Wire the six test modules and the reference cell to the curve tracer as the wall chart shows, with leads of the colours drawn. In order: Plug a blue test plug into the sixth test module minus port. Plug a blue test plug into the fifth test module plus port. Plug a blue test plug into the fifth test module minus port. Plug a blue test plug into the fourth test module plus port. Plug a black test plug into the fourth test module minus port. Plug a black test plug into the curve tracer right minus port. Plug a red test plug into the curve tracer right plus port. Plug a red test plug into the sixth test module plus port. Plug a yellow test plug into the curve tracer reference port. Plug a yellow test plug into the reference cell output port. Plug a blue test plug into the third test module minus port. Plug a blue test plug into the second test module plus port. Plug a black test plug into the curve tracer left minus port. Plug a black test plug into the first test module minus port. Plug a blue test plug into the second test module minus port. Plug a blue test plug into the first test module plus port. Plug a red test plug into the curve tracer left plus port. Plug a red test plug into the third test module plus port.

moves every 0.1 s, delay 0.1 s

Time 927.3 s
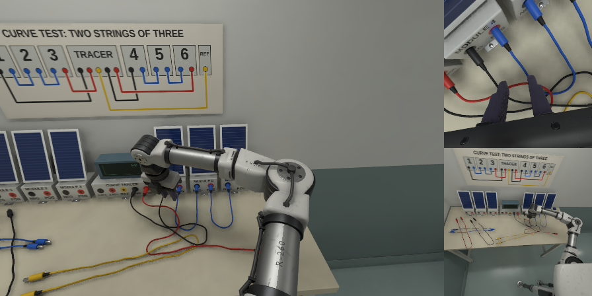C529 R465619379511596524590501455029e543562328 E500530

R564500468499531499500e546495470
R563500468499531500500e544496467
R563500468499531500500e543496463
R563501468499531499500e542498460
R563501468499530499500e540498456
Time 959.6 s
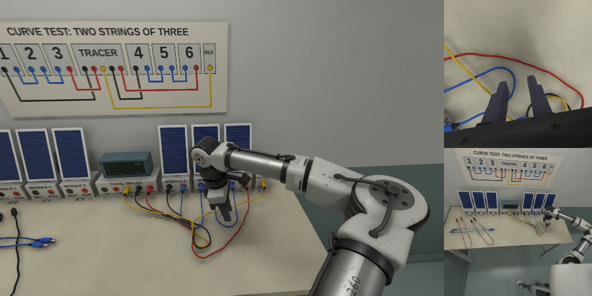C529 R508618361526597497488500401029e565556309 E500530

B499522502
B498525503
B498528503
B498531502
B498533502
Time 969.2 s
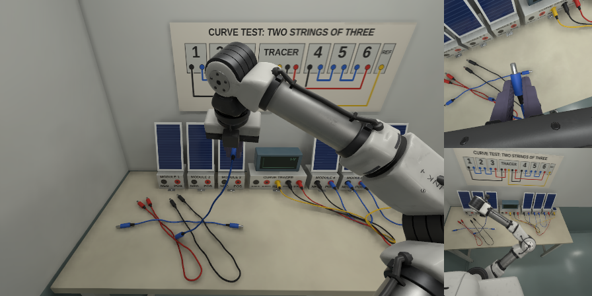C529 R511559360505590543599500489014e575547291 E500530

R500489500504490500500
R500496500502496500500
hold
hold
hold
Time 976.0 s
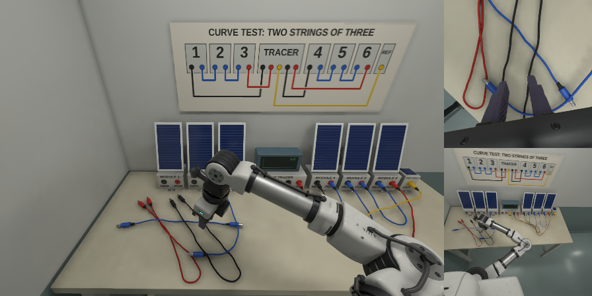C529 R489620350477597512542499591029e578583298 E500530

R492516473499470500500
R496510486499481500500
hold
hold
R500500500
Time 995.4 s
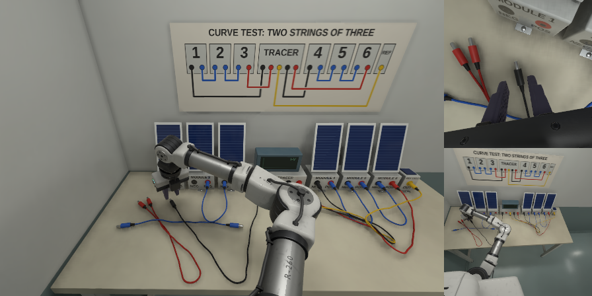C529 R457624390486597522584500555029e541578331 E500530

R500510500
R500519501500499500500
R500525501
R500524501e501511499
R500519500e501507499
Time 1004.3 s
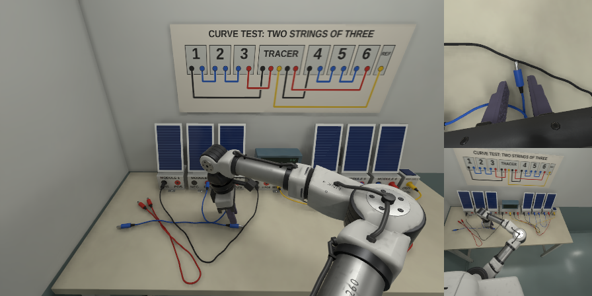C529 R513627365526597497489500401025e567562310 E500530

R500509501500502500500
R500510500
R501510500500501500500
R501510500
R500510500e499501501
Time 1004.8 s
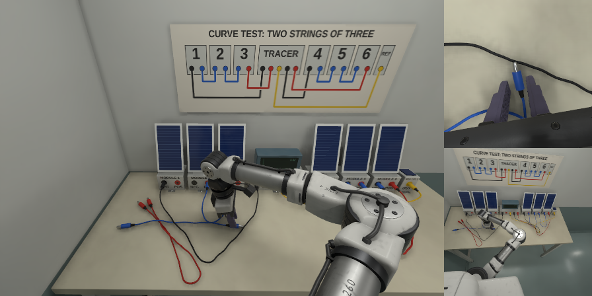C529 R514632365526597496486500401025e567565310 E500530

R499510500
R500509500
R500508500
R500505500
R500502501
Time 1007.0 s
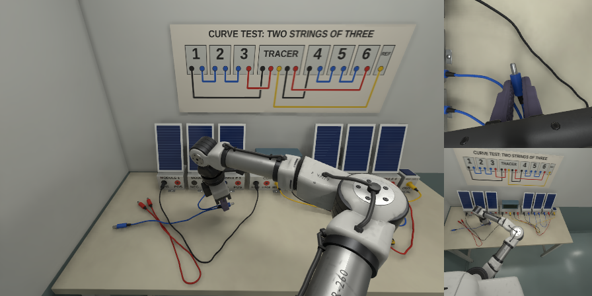C529 R504620374524597509535500406014e562558313 E500530

R467499529501462500500e482504516
R466500529500462501500e482503515
R467500529500462501500
R467500528501463501500
R468502527501464500500
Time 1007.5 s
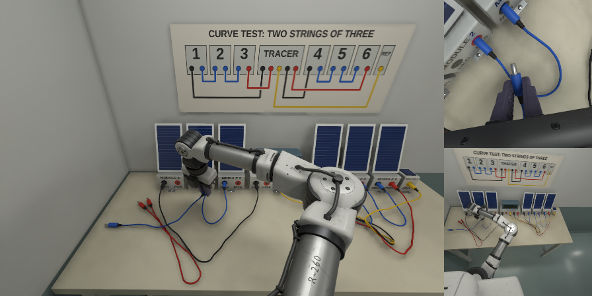C529 R486619390511597523589500455014e551562323 E500530

R470505526501467500500e482509513
R476512523501473500500e486510510
R484518519501479500500e490514508
R492520512500488500500e493513506
R497519507
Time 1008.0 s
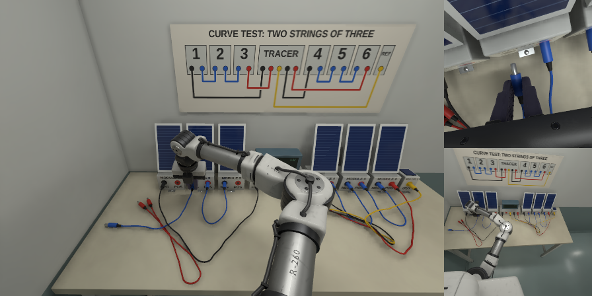C529 R475626401501597526600500497014e544568329 E500530

R499511503
hold
hold
hold
R500501501498500500500
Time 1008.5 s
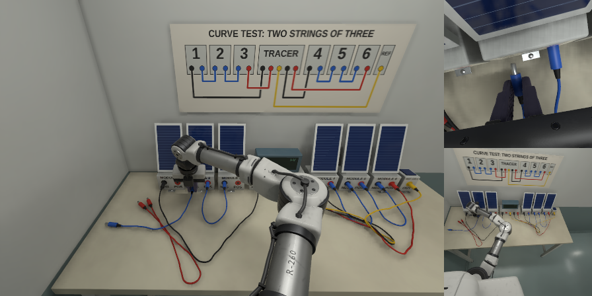C529 R475629402501597526600500498014e543570329 E500530

R500502503496499501500
R500503504
R500501505499500500500
R500500505
R500500506
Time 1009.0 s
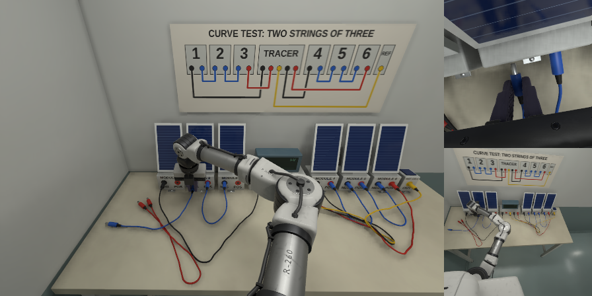C529 R475629404500598522600500498014e541571330 E500530

R500500506
R500500506
R500500507
R500500508
R500500508
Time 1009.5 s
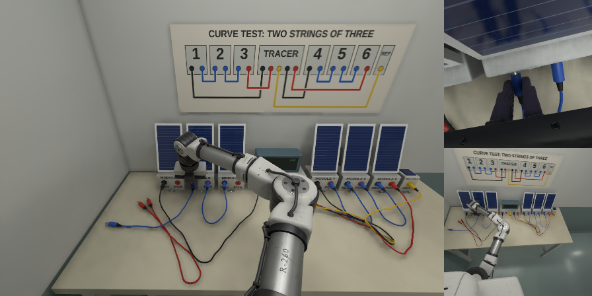C529 R475629407501598521600500498014e539571331 E500530

R500500508
R500500509
R500500511
hold
hold
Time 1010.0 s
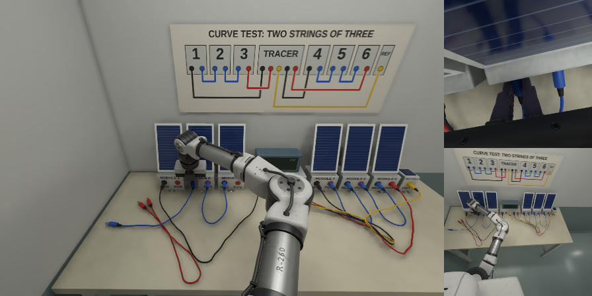C529 R475629408501598520600500498014e537572333 E500530

R500501505
R500501503
R500501500
R500500499e502495499
Re501495499
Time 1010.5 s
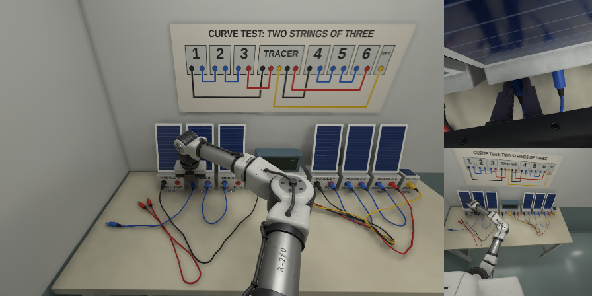C529 R475630408500598522600500498014e539571331 E500530

R500500499
hold
hold
R500500499499500500515
hold
hold
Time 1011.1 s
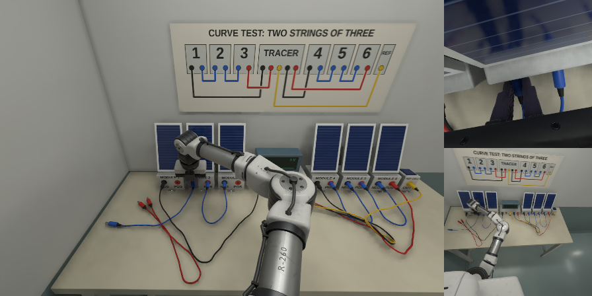C529 R475629408500598522600500498014e538570331 E500530

hold
hold
hold
R499495499
R497483496500499500500
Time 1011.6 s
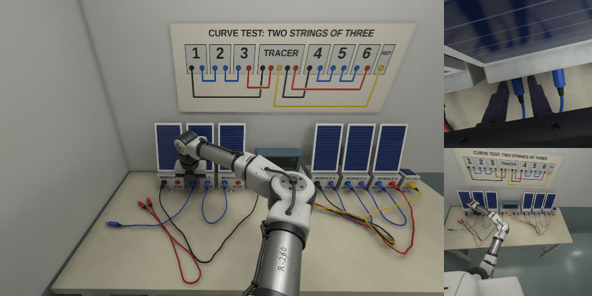C529 R475629407500598521600500498029e538570331 E500530

R489474489501494500500
R471475478501485500500
R454483469501476500500e491491503
R444492465501470500500e485495506
R441498463501468500500e481501508
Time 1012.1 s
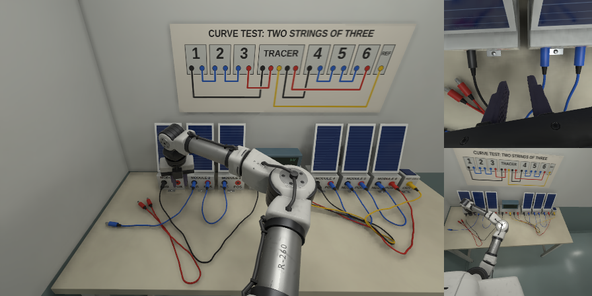C529 R458619396494597522596500529029e536566332 E500530

R440501463500466500500e477504509
R439500464500465501500e475505509
R439500464501465501500e472506509
R441502465501466501500e468508509
R446506467500467501500e468510508
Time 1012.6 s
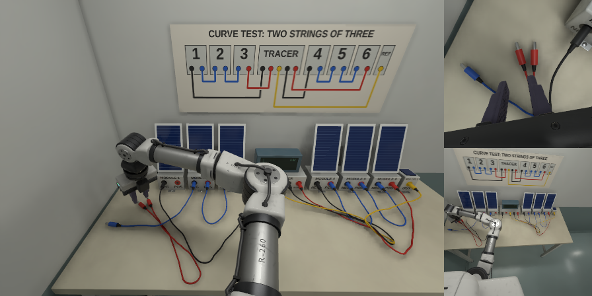C529 R426619377481597516561499579029e521568337 E500530

R454510472500469501500e472511506
R466514480500471502500e480512504
R479514488500477501500e486515503
R491508495500488501500e495508501
Re500501500
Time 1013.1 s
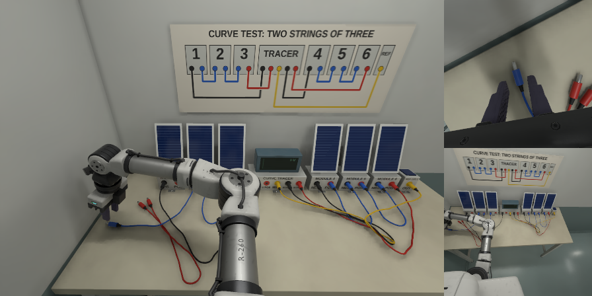C529 R410625368475597505521500598029e511574339 E500530

R501500500
hold
R501505500500499500500
R502512500500498500500
R503520500500497500500
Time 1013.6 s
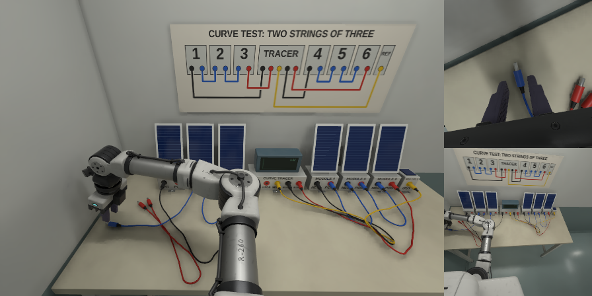C529 R411627368474597505520500598029e512575339 E500530

R503524501500497500500
R502523500500497500500
R501517500
R500510500
R500504500
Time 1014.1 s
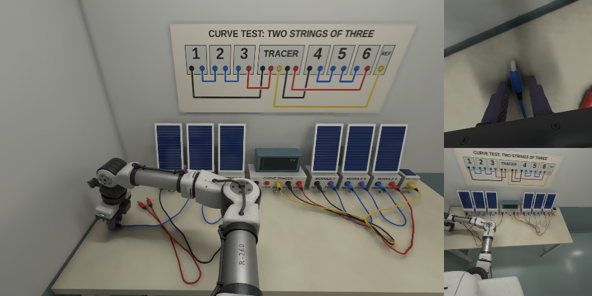C529 R412637368474597504516500599029e513581339 E500530

hold
R500500500500500500471
hold
hold
hold
hold
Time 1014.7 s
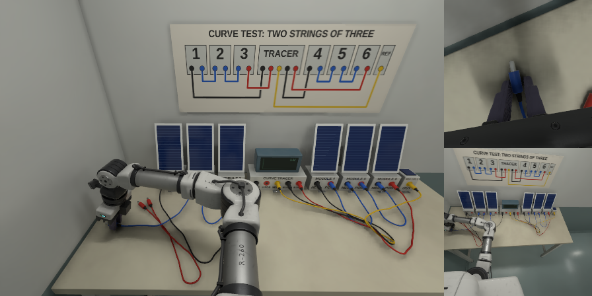C529 R412637368474597504516500599014e513581339 E500530

hold
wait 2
R502488501500502500500
R505475503500505500500
R510464507500514500500e506477499
R516462511500524500500e511471497
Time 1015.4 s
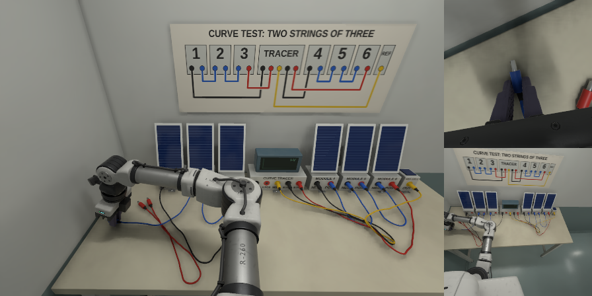C529 R413631369474597505522500598014e514577339 E500530

R527469519500531500500
R537481526499534500500
R543491530499536500500
R545497531500538499500e523489493
R545500531500538499500e518489494
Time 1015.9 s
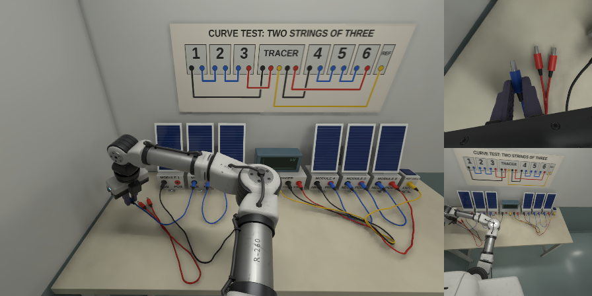C529 R430619381481597518572501569014e525568336 E500530

R545500531500537499500e516491494
R544502531500535500500e513495495
R541504530500533500500e510497496
R533512526500528500500
R524519521500521499500
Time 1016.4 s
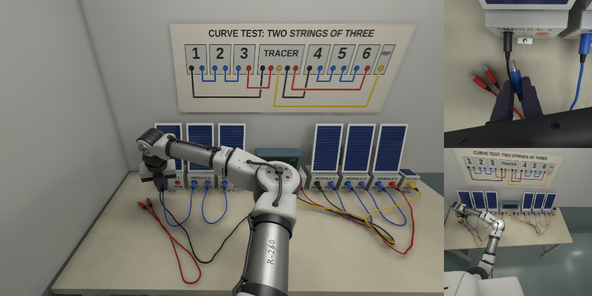C529 R451620395495597525598501518014e531565334 E500530

R513522513500512499500
R505519507
R501511502
R500504501
hold
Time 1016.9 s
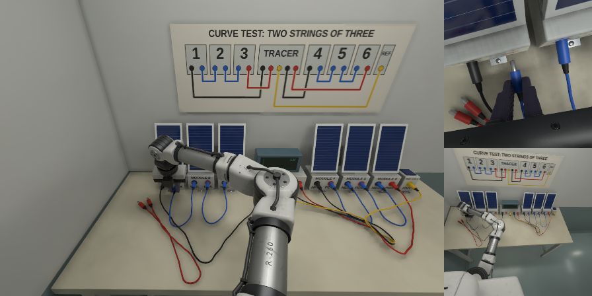C529 R458629401501597526600500498014e531570334 E500530

hold
hold
R500500502
R500500504
R499501504
R499500504
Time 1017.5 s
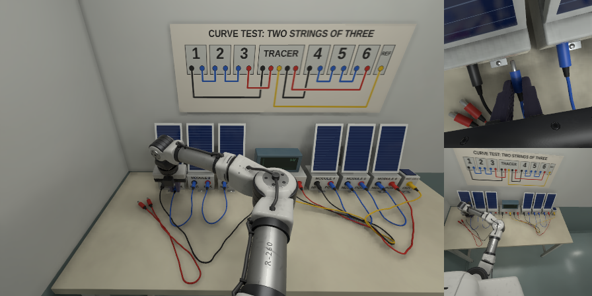C529 R458629402501597526600500498014e530570335 E500530

R500500505
R500500506
R500500506
R500500506
R500500507e498499500
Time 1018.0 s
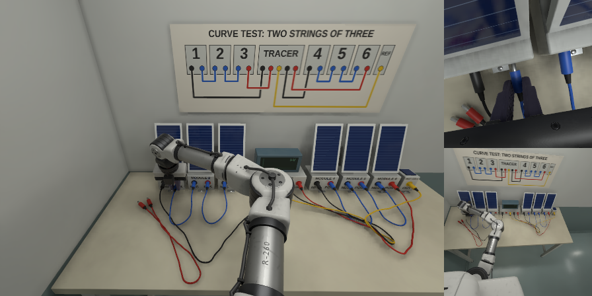C529 R458629405501597525600499498014e528571335 E500530

R500500508501500501500e497497501
R500500508
R500500509
R500500510
R500500510
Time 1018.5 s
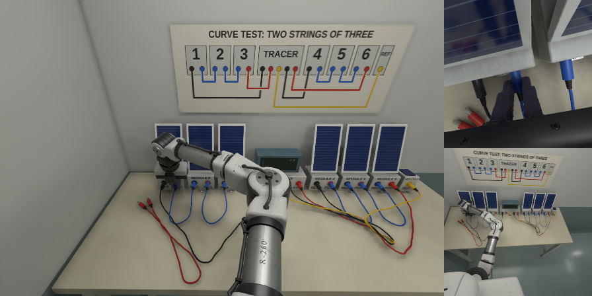C529 R458629408501597525600500498014e527571336 E500530

R500500507
R500500506
R500500504
R500500501
R500500499
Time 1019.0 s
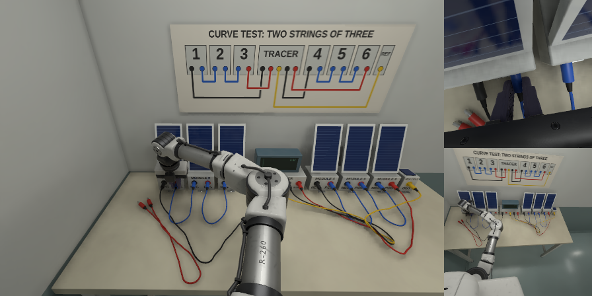C529 R458629407500597525600500498014e527571336 E500530

R500500498
hold
hold
R500499500500500500500
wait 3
R500500499500500500515
hold
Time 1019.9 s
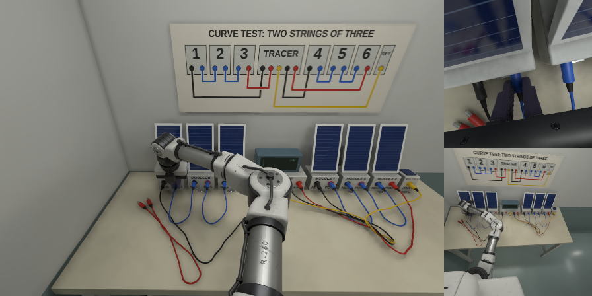C529 R458629407500596526600500498014e528571335 E500530

hold
hold
R500497500
R499487497
R493477492500497500500
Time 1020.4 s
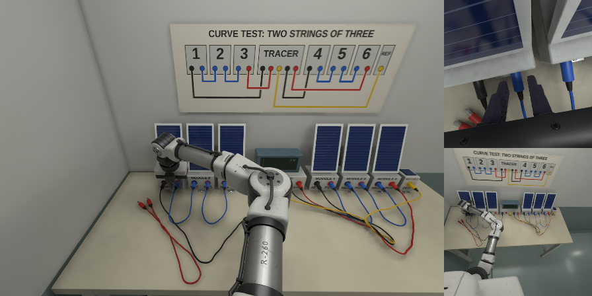C529 R457627406500596526600500498029e528570335 E500530

R476475483500488500500
R460483476500479500500e486491503
R453496475500473499500e483498504
R456507478500471500500e484506505
R466514483499472500500e489512504
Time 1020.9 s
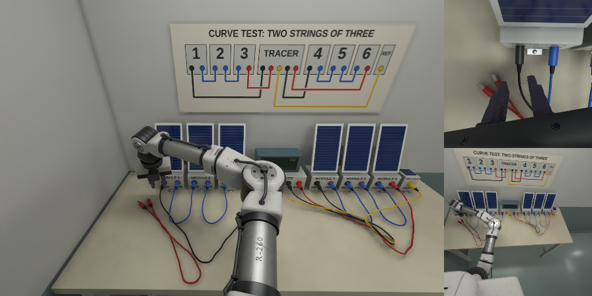C529 R439621396491597525594500534029e522568337 E500530

R478514489500476500500e493510503
R489509495500486500500
R497503499
hold
hold
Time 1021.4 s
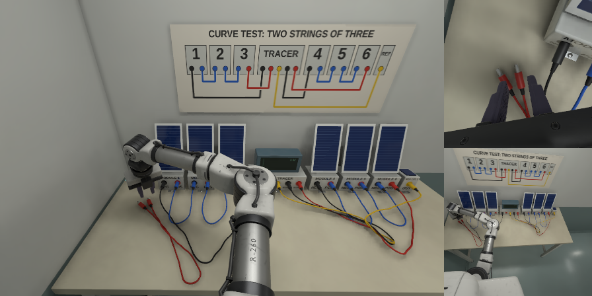C529 R433625393486597522584500554029e520571337 E500530

R499504501500500500492
R498507503
R498509504
R498509504
R498510503500499500500
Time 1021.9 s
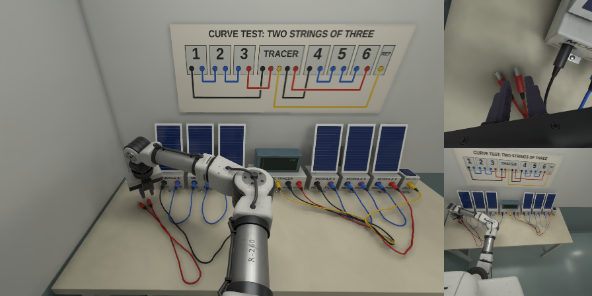C529 R432629395486597522584500554021e519573338 E500530

R498510502
R499510502
R499509502
R499510501
R500510500
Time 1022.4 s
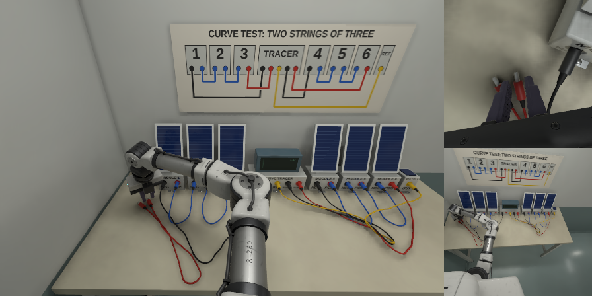C529 R432633396486597522584500555021e518575338 E500530

R500509500
R501508500
R503505496
R505502493e509498498
R505500492e509497498
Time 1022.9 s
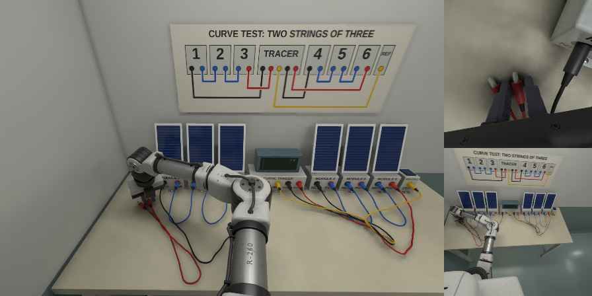C529 R433637394486597522584500555021e520577338 E500530

R504501493e508499498
R503502496e504499499
hold
hold
R500499500500500500479
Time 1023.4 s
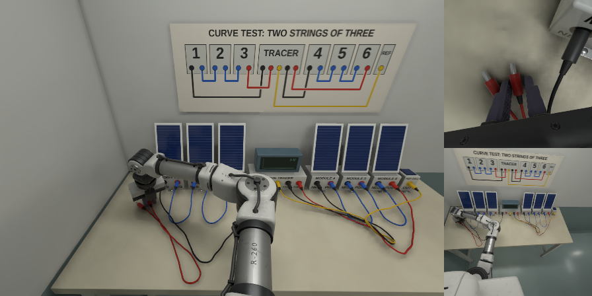C529 R434637392486597522584500555021e522576337 E500530

hold
hold
hold
hold
hold
hold
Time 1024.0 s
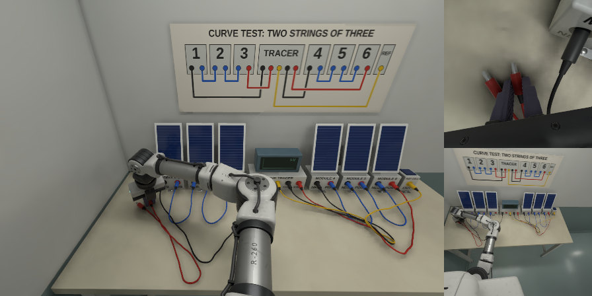C529 R434637392486597522584500555014e522576338 E500530

hold
R502487500
R507473500500501500500
R519460501500504500500
R532458502500507500500e524476491
R548469503500508500500e537481486
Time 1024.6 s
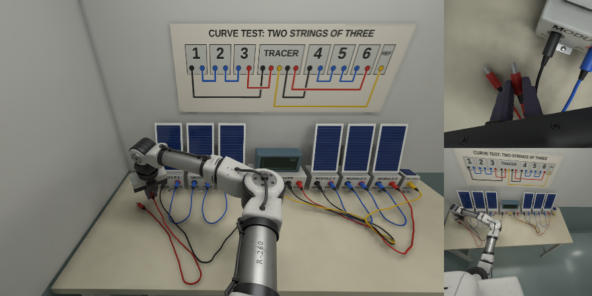C529 R441623393487596523586500550014e528569335 E500530

R560485503500508500500e545490482
R567497504499509500500e548499479
R568500505499510500500e544501478
R568501504499510500500e543501475
R568500504500511500500e540502474
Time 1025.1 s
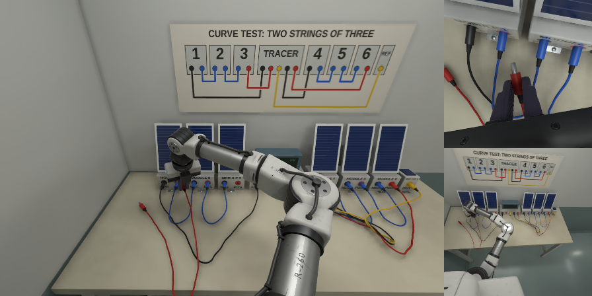C529 R475619394490597524594500535014e551568324 E500530

R568500504500511500500e536500473
R567500504500511499500e532500473
R567500504500510499500e529502474
R567500505500510500500e526502475
R568500505500510500500e524501474
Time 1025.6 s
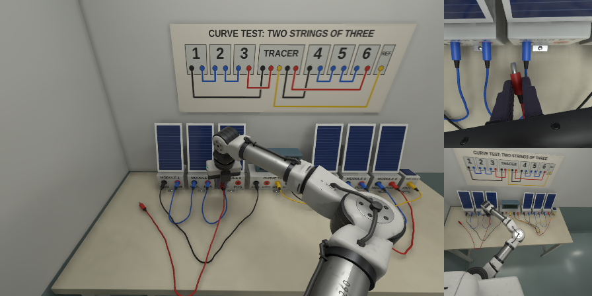C529 R510619396495597526599500517014e568569310 E500530

R568500504500510500500e521501475
R568500504500509500500e518503478
R565502505500508500500e515503480
R555511506500507499500
R541520507500506499500
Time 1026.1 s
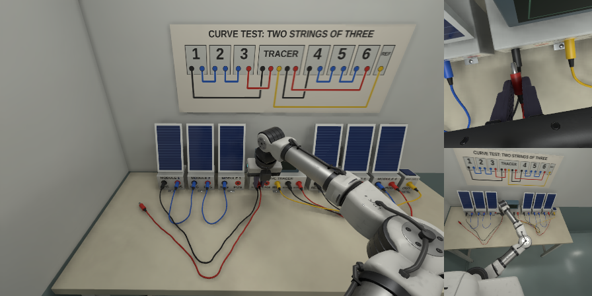C529 R544621398499597526600501502014e576570299 E500530

R522523507500504499500
R509520505
R501511502
R500504501
hold
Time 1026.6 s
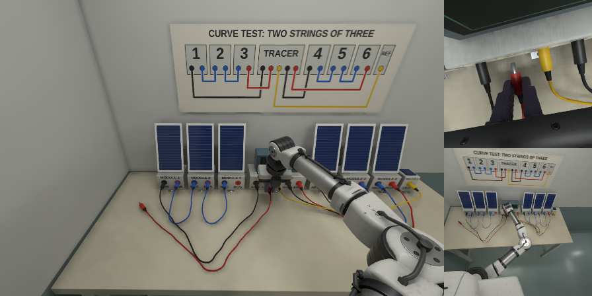C529 R550629400501597526600500498014e577575299 E500530

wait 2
R500500501
R500501503
R500501504
R500500505
R500500505
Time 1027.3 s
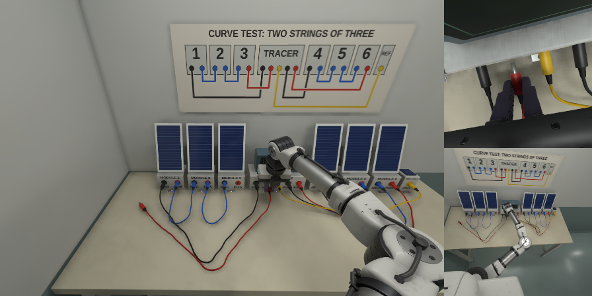C529 R550629402501597526600500498014e576575301 E500530

R500500506
R500500506
R500500507
R500500507
R500500508e496497505
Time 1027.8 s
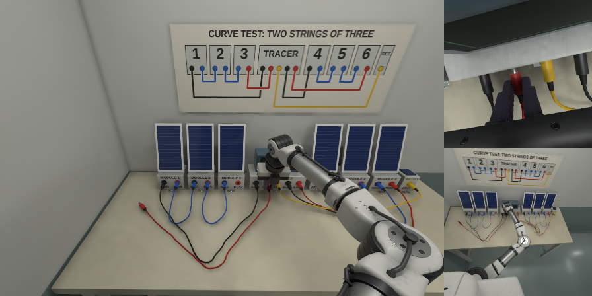C529 R550629405501597525600500498014e574576303 E500530

R500500507
R500501509
R500501510
R500501510
R500501507
